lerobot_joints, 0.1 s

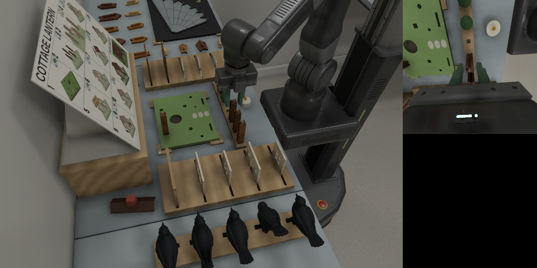R joints -29 7 112 0 61 118, 351 85 100, 0 0 -100, -100 -2 0, 30. Torso joints 326. Base. Camera 569 724 763, -11 -62 -77, -98 20 -2
{"j1.pos": -28.7, "j2.pos": 7.0, "j3.pos": 111.6, "j4.pos": -0.1, "j5.pos": 61.4, "j6.pos": 117.6, "grip.pos": 28, "t1.pos": 325.7, "forward.pos": 0.0, "left.pos": 0.0, "turn_left.pos": 0.0}

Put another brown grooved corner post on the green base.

{"j1.pos": -28.7, "j2.pos": 8.5, "j3.pos": 113.0, "j4.pos": -0.1, "j5.pos": 58.3, "j6.pos": 117.6, "grip.pos": 28, "t1.pos": 325.8, "forward.pos": 0.1, "left.pos": -0.2, "turn_left.pos": 0.0}
